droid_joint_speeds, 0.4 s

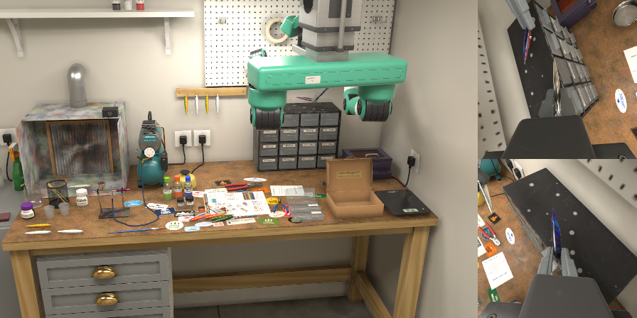R joints 16 70 64 -147 107 141, 587 -234 365, 48 41 -78, 65 -76 0, 13. L joints -14 81 44 -155 97 83, 577 -46 391, 31 -50 -80, -78 35 -52, 10. Torso joints 555. Base. Camera -1527 715 985, 89 -25 -38, -26 -97 1

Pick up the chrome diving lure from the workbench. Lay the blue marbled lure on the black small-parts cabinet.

[0.00, 0.01, -0.01, 0.00, -0.01, 0.00, 1.00, 0.00, 0.01, -0.02, 0.00, -0.01, -0.01, 1.00, 0.000, 0.000, 0.000, -0.002]
